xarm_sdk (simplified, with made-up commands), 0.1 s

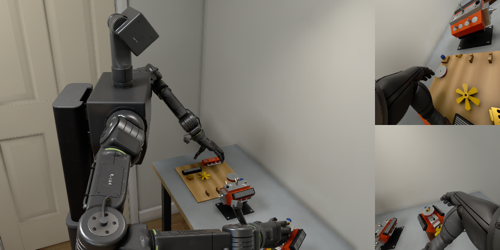R 449 -327 274, 1 81 -58, 100 -1 1, 81, tips 12 -21 97, 17 101 98, 3 101 98, -11 101 96, -23 96 79. L 370 297 79, 1 2 -100, -97 24 -1, 81, tips 13 22 96, 18 -101 97, 3 -102 98, -10 -102 95, -24 -98 77. Base. Camera 206 -1035 940, 4 89 -45, 100 -4 2
right.set_servo_cartesian([449.0, -326.6, 274.4, 179.2, -54.4, 89.9])
right.set_gripper_position(850)
right.move_thumb(12.5, -21.5, 97.0)
right.move_index(17.4, 100.7, 97.6)
right.move_middle(3.1, 100.8, 98.5)
right.move_ring(-10.6, 101.3, 95.5)
right.move_little(-23.3, 96.4, 79.3)
left.set_servo_cartesian([370.4, 296.5, 79.0, -179.6, 1.0, -103.6])
left.set_gripper_position(850)
left.move_thumb(12.7, 21.9, 96.4)
left.move_index(17.7, -101.2, 97.4)
left.move_middle(3.2, -101.7, 98.0)
left.move_ring(-10.5, -101.9, 94.9)
left.move_little(-23.8, -98.4, 77.3)
base.move(0.0, 0.0, 0.0)

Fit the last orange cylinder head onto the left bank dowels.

right.set_servo_cartesian([449.0, -326.7, 274.4, 179.2, -54.4, 89.9])
right.move_thumb(11.6, -20.8, 97.7)
right.move_index(17.3, 100.1, 97.8)
right.move_middle(3.2, 100.4, 99.1)
right.move_ring(-10.5, 101.0, 95.1)
right.move_little(-23.5, 97.6, 77.9)
left.set_servo_cartesian([384.3, 341.4, 78.6, -179.4, 0.6, -87.1])
left.move_thumb(12.7, 22.1, 96.3)
left.move_index(17.8, -101.4, 97.3)
left.move_middle(3.3, -102.0, 97.9)
left.move_ring(-10.6, -102.4, 94.9)
left.move_little(-23.7, -98.4, 77.3)
